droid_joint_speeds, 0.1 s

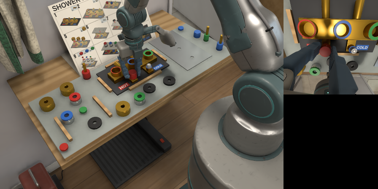R joints -6 37 115 -1 27 -160, 513 52 65, 0 -1 -100, -22 -97 1, 31. Torso joints 185. Camera -152 469 773, 57 -38 -73, -58 -81 -4

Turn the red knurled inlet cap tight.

[-0.04, -0.02, 0.06, -0.01, -0.01, 2.23, 0.77, 0.000]
